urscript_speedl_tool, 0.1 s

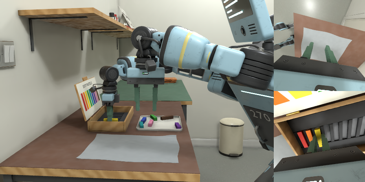R -129 316 1166, -1 100 1, 9 -1 100, 15. L 26 177 783, -1 100 0, -99 -1 11, 40. Base. Camera 1152, 0 16 99, 100 2 0

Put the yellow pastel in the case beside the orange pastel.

speedl(in_tool([0.000, 0.001, 0.026, 0.00, 0.00, 0.00]), a=5) # right
rq_move(226) # right
speedl(in_tool([0.000, 0.000, 0.000, 0.00, 0.00, 0.00]), a=5) # left
rq_move(161) # left
set_base([0.000, 0.000, 0.00])
